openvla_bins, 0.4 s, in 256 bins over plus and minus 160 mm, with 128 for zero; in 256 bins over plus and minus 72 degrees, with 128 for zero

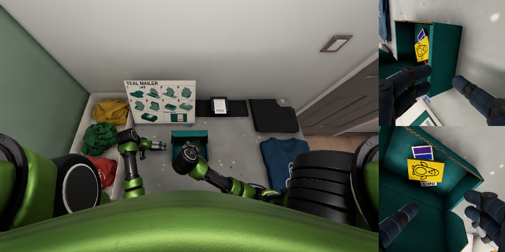R -10 129 754, -21 18 96, -76 58 -28, 58, tips 0 -39 146, 12 36 146, -12 36 147. L -160 133 843, 79 25 56, -62 34 71, 26, tips 0 22 146, 12 -21 147, -12 -21 146. Base. Head 0 65. Camera 903, 0 -43 -90

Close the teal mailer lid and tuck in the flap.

118 118 89 127 118 111 80 128 135 126 128 124 127 128 123 127 128 128 128 128 128 128 53 128 128 128 128 128 128 128 128 128 128 128 128 128 128
